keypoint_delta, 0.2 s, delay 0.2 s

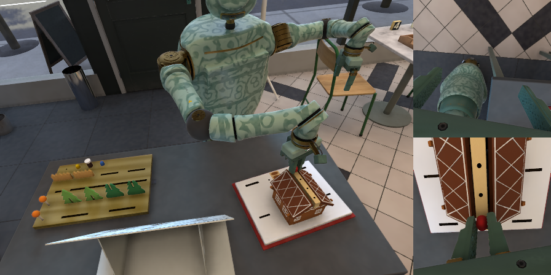R 245 614 486, 2 100 0, -89 1 -46, 16. L 550 563 914, 0 100 0, -4 0 -100, 110. Base. Camera 763, -5 69 73, 100 7 0

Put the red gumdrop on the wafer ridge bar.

R501507499511499510485500496 L500500499 B500500500
